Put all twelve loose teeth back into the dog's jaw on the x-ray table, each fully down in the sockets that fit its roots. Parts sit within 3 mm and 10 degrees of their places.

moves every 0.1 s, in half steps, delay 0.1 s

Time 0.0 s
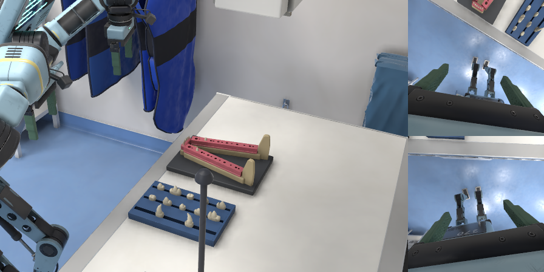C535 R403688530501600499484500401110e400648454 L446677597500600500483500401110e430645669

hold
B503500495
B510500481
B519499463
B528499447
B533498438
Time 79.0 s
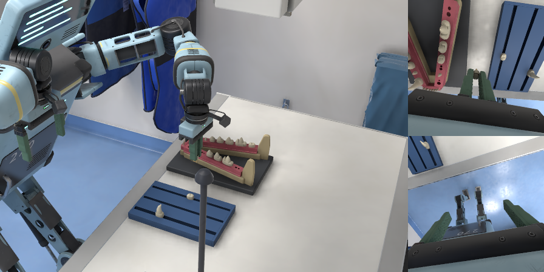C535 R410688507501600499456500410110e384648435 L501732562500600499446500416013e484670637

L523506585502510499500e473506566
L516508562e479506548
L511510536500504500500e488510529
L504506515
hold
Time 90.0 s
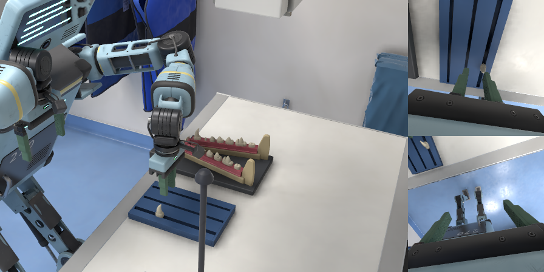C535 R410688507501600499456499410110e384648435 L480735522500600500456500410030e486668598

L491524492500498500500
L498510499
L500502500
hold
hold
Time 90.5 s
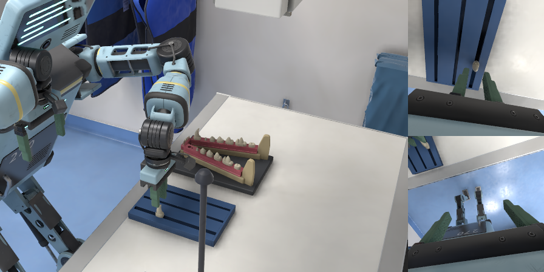C535 R410688507501600499456500410110e384648435 L476741519500600500458500409030e486670594

L500522500
L500542500
L500552500
L500548500
L500534500
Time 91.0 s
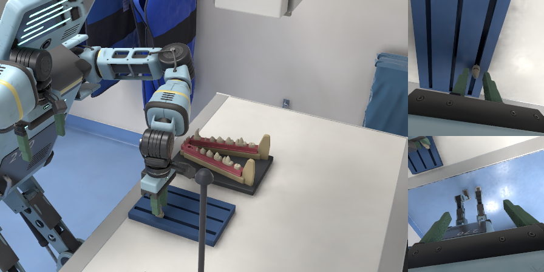C535 R410688507501600499456500410110e384648435 L476749519500600500458500409030e486674594

L500518500
hold
hold
L500500500500498500470
hold
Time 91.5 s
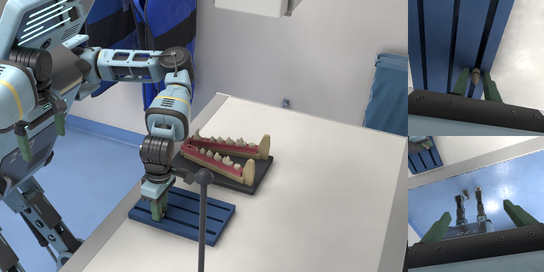C535 R410688507501600499456500410110e384648435 L476753519500600500458500409030e486677593

hold
hold
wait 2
L500486500e499486502
L501470502e498476509
L503444510500502500500e499466519
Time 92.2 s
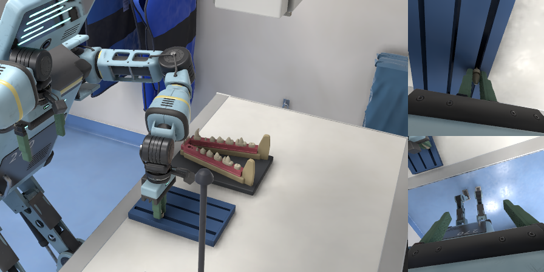C535 R410688507500600499456500410110e384648435 L476752519500600500458500409016e486676593

L507426525500504500500e500460535
L515426552500506500500e503460562
L522440577500506500500
L527462594501508502500
L529478600501508502500
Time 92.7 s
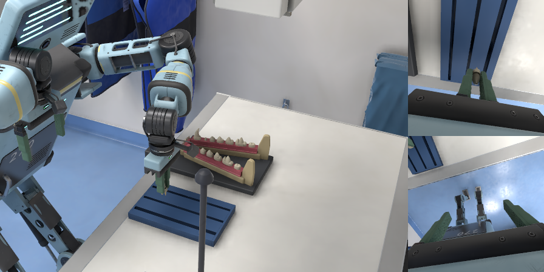C535 R410688507501600499456500410110e384648435 L479735530501600499455500411016e487667606

L530488602502508499500
L532494601502508499500e488500601
L532498603500508500500e481504599
L530500604500508500500e475510601
L530502604502510499500
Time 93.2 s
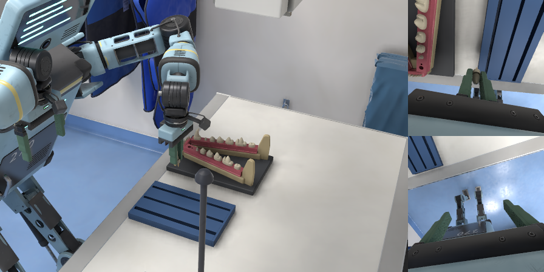C535 R410688507501600499456500410110e384648435 L487732557500600499448499414016e485667634

L530502604502510501500
L529504598502508501500
L526506588500508500500
L518508563
L511508538502502499500
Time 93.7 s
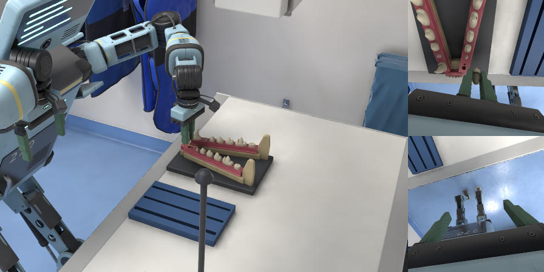C535 R410688507501600499456500410110e384648435 L495733583500600500441500419016e475673658

L507506517502502499500
hold
L500500500
hold
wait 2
L500512500e500498500
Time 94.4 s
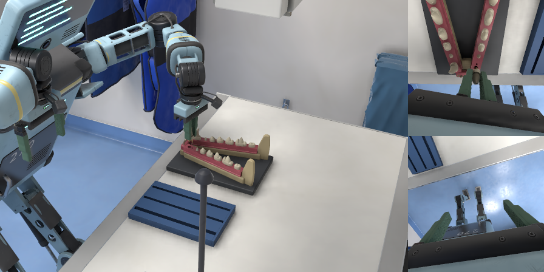C535 R410688507501600499456500410110e384648435 L497734589500600500440500420016e473675662

L500522500e501500498
L500528500
L500528500
L500524500
L500520500
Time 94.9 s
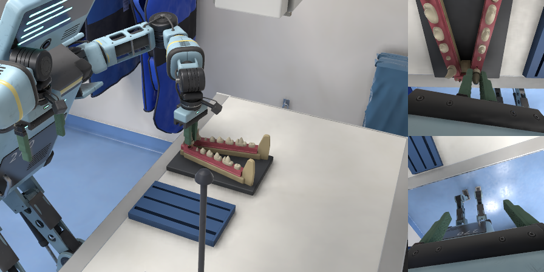C535 R410688507501600499456500410110e384648435 L497739589500600500440500420016e473676662

L500516500
L500510500
L500504500
hold
hold
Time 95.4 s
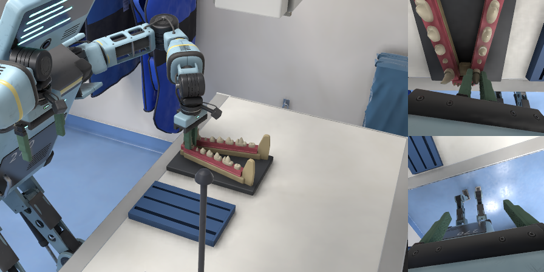C535 R410688507501600499456500410110e384648435 L497743589500600500440500420016e474677662

L500500500500500500514
hold
hold
hold
L500494500
L500482500
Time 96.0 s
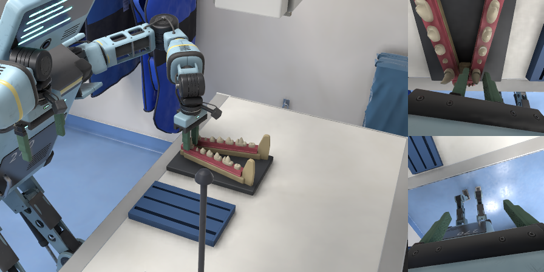C535 R410688507501600499456500410110e384648435 L497743589500600500440500420030e474677662

L500462500
L500438500
L498418499e494468500
L493408498
L484410496500500500540
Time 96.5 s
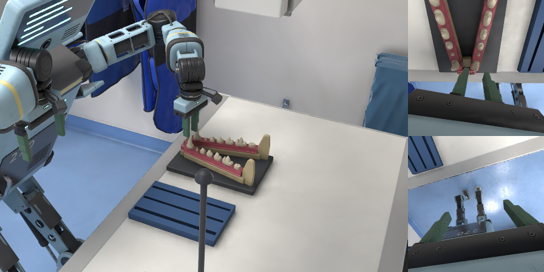C535 R410688507500600499456500410110e384648435 L496727589500600500440500420030e473673662

L471420494500500500540
L469436492500500500540
L473460493500500500540
L484480496501500502540
L493494498501500502530
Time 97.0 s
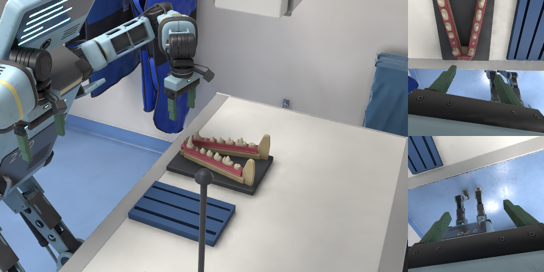C535 R410688507501600499456500410110e384648435 L490711587501600500440500420087e471667662

hold
hold
hold
hold
hold
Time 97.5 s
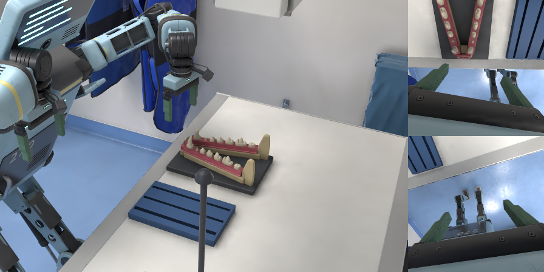C535 R410688507501600499456500410110e384648435 L489710587500600500440500420110e471667661

hold
hold
hold
hold
hold
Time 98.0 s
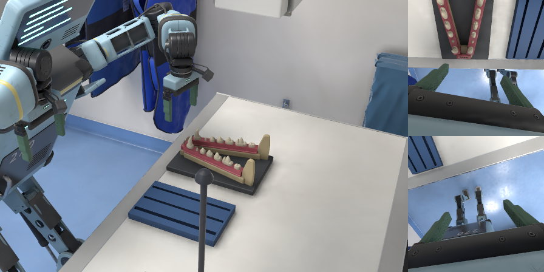C535 R410688507501600499456500410110e384648435 L489710587500600500440500420110e471667661

done
